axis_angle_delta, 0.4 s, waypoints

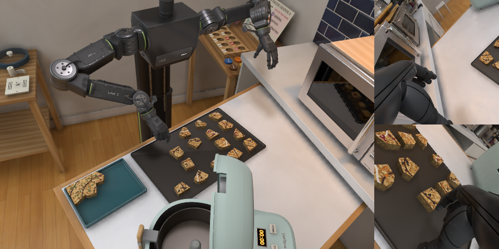R 397 -222 67, 0 0 -100, 93 36 0, 40, tips 12 4 104, 13 75 105, 5 37 62, -9 34 56, -18 33 50. L 401 299 296, 0 -1 -100, -100 0 0, 81, tips 13 10 103, 18 -89 104, 3 -90 105, -11 -90 102, -24 -88 86. Base. Camera 1141 -608 991, -58 40 -71, 53 85 5

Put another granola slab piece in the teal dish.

right position: -1.7 18.6 -1.0; rotation: 0.02 -0.02 1.00 10.3; gripper: 4.0; thumb: 0.0 0.0 0.0; index: 0.0 0.0 0.0; middle: 0.0 0.0 0.0; little: 0.1 0.0 -0.1
left position: 0.0 0.1 0.0; rotation: -0.95 -0.19 -0.24 0.1
base: 0.0 0.0 0.0
